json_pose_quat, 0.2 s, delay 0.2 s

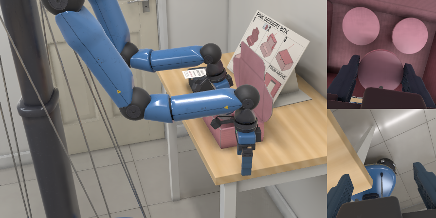R 557 -229 93, 0 0 -100, 0 -100 0, 94. L 533 104 100, 25 7 -97, 25 -97 0, 65. Base. Camera 379 -1392 966, -4 86 -50, 100 2 -6
{"right": {"position": [0.557, -0.229, 0.093], "rotation": [0.000, 1.000, 0.000, 0.000], "gripper": 0.094}, "left": {"position": [0.533, 0.104, 0.100], "rotation": [0.017, -0.984, -0.123, -0.128], "gripper": 0.065}, "base": [0.000, 0.000, 0.000]}

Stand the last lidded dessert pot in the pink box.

{"left": {"position": [0.533, 0.104, 0.051], "rotation": [0.013, -0.984, -0.120, -0.131], "gripper": 0.056}}
